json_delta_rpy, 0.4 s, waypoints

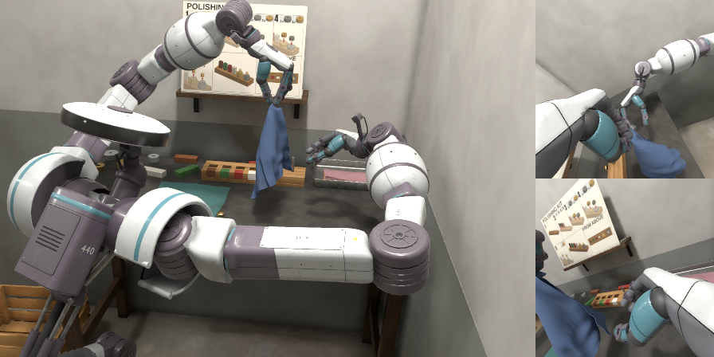R 694 -264 1001, -35 76 -54, 91 42 0, 37, tips 22 29 153, 30 87 155, 6 87 155. L 630 -164 1175, 1 0 -100, -59 81 0, 0, tips 21 -45 152, 30 -60 154, 6 -58 153. Base. Camera -586 -866 1582, 78 46 -43, 52 -85 3

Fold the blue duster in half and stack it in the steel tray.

{"right": {"grip": 0.32, "thumb": {"thumb_x": 0.3, "thumb_y": 0.3, "thumb_z": 0.1}, "index": {"index_x": 0.0, "index_y": 0.1, "index_z": 0.3}, "middle": {"middle_x": 0.0, "middle_y": 0.2, "middle_z": 0.1}}, "left": {"position": {"x": 0.0, "y": 0.0, "z": 0.1}, "thumb": {"thumb_x": 3.0, "thumb_y": -16.2, "thumb_z": -5.6}, "index": {"index_x": -1.3, "index_y": 13.5, "index_z": -6.0}, "middle": {"middle_x": 0.1, "middle_y": 3.5, "middle_z": -2.1}}}
